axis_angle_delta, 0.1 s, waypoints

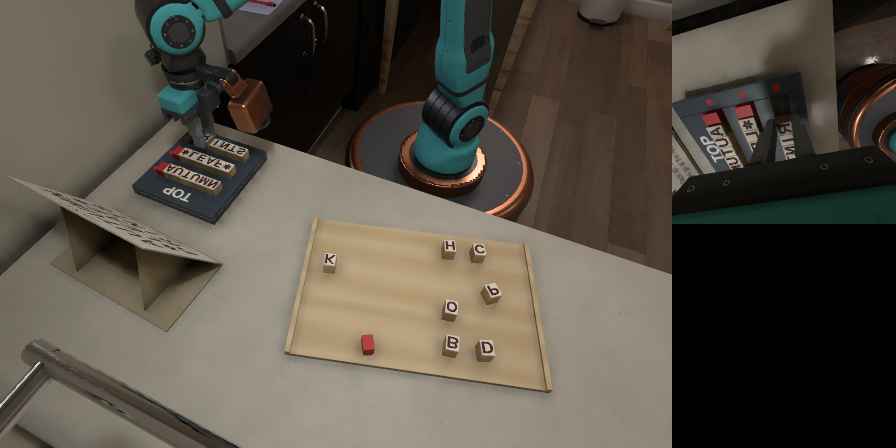R 462 -521 825, 0 0 -100, -96 27 0, 21. Camera 1045 -190 1363, -61 -8 -79, -15 99 2

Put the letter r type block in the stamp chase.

position: 0.1 0.3 -0.6; rotation: 0.68 0.54 -0.50 0.4; gripper: 0.0
